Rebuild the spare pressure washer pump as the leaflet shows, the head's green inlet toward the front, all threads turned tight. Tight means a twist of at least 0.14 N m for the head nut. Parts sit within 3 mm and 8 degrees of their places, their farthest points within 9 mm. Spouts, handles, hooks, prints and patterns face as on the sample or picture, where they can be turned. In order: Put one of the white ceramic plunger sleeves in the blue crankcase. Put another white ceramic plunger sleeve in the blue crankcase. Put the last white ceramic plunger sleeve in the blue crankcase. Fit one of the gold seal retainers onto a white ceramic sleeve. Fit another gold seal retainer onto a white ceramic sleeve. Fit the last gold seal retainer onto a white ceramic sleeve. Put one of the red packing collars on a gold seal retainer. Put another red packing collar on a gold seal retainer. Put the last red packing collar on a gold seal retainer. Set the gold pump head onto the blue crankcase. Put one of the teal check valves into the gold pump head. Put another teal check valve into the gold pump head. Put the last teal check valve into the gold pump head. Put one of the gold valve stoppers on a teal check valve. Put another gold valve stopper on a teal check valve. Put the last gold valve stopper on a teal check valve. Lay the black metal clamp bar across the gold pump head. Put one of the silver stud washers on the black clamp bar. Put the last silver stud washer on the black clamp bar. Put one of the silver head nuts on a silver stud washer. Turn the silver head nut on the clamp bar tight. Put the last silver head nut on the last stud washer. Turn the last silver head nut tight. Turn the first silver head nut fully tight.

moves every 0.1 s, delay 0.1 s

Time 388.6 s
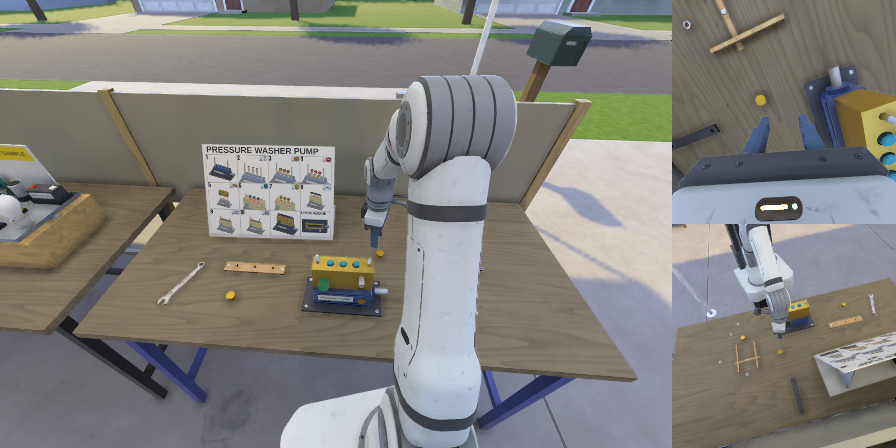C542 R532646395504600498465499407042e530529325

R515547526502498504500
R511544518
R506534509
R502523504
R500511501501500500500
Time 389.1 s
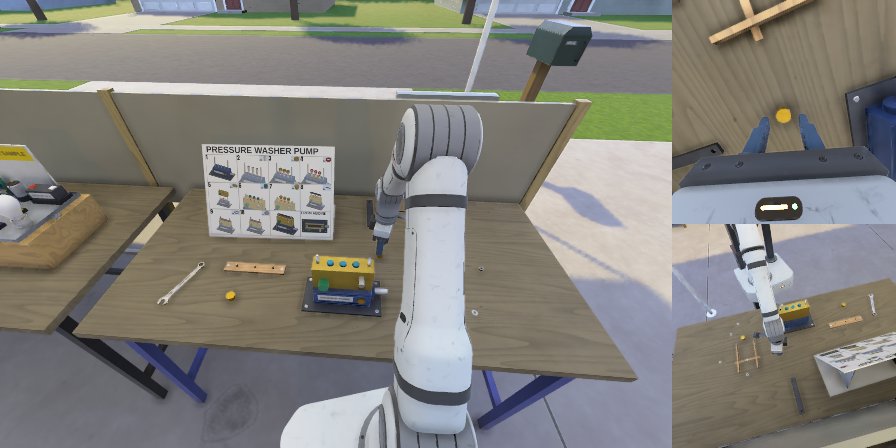C542 R537665404500600499466500406042e533540339

hold
R500500499
R499500499
hold
hold
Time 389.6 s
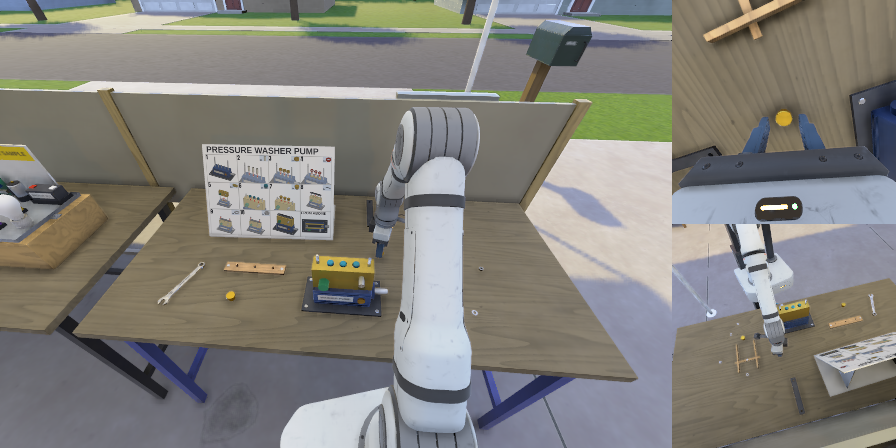C542 R537666403500600500466500406042e533541339

R500506500
R500511500500500500460
R500510500500500500460
R500504500500500500460
R500501499500500500461
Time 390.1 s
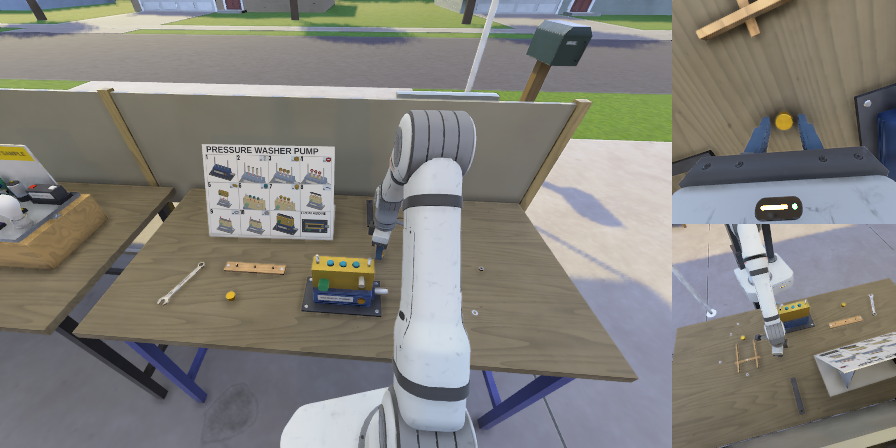C542 R537669403500600500466500406030e533542341

hold
hold
hold
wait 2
R499491500
R497480498500499500500
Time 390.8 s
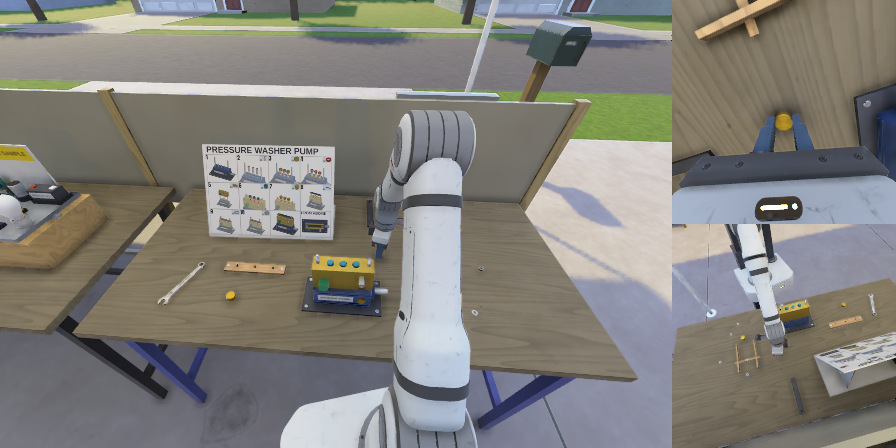C542 R537668403500600500466500406023e533542341

R491466492500498500500
R484459484500497500500
R477456479500496500500
R473458475500495501500
R471461472499494501500
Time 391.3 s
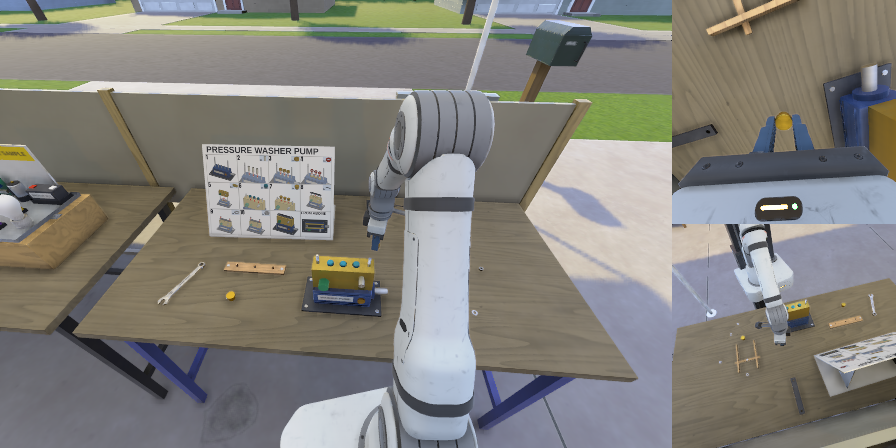C542 R528649396500600500472500404023e529530326

R469462471499494500500
R468464470500494500500
R467465470500494500500
R466468468500494500500
R465470468499494500500
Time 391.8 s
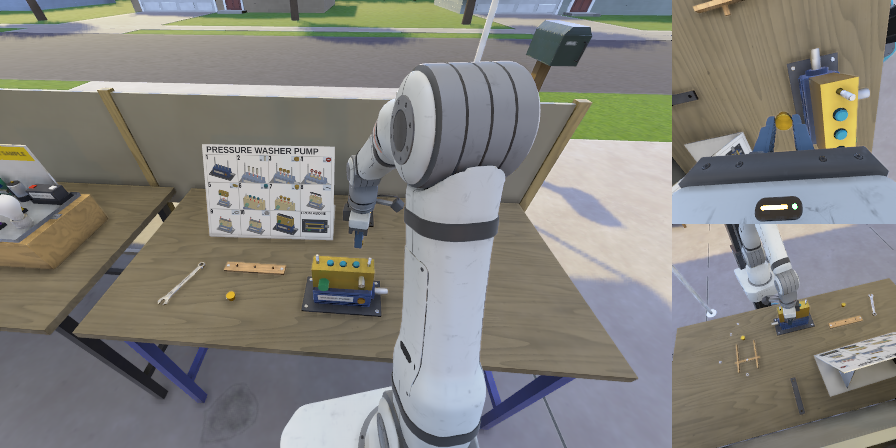C542 R512632381500600501482501402023e524520305

R464474467499494501500
R466480468499494501500
R471491473500495501500
R478503479500496500500
R488511489
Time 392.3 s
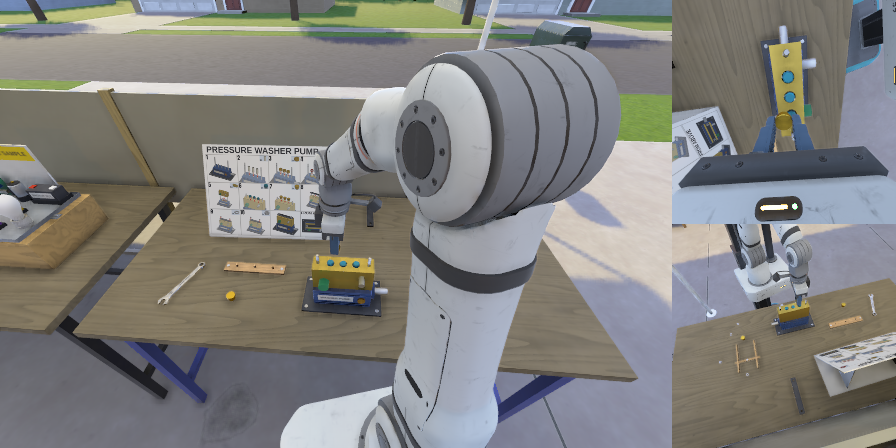C542 R497625366500600501491501400023e522517292

R495514496
R499510500
hold
hold
hold
hold
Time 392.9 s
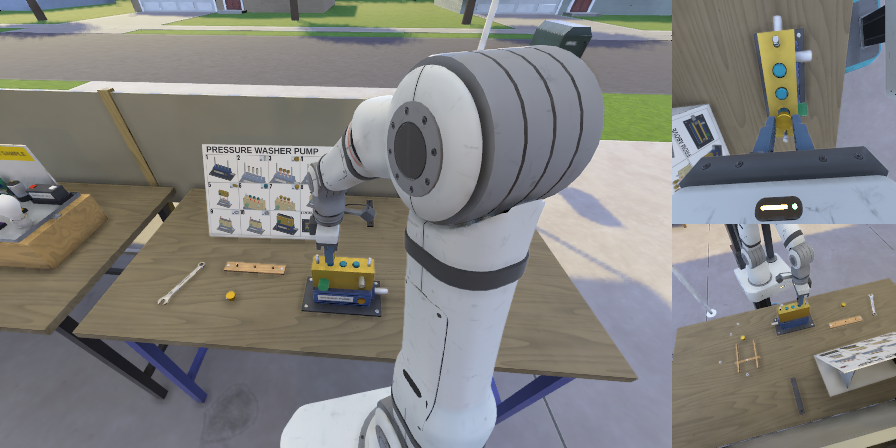C542 R496628365500600500492500400023e521517294

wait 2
R500501500
R500503500
R500505500
R500506500
R501508500
R501509499
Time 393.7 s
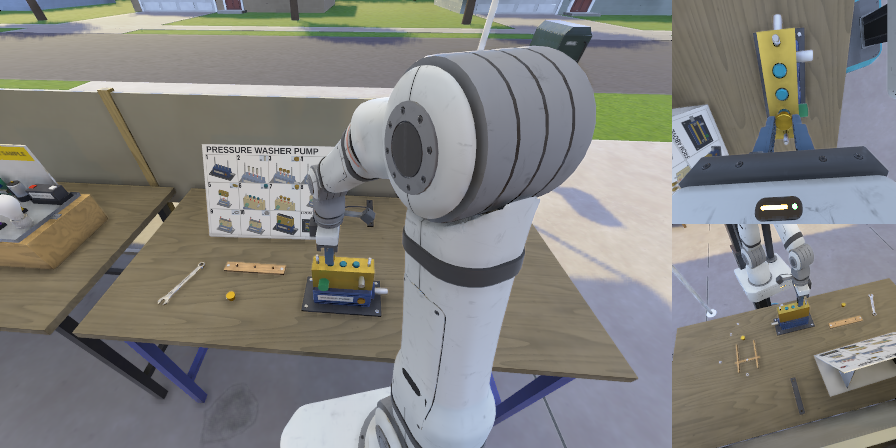C542 R495630365500600500492500400023e521517295

R500511500
R500511500
R500512500
R500514500
R500516500
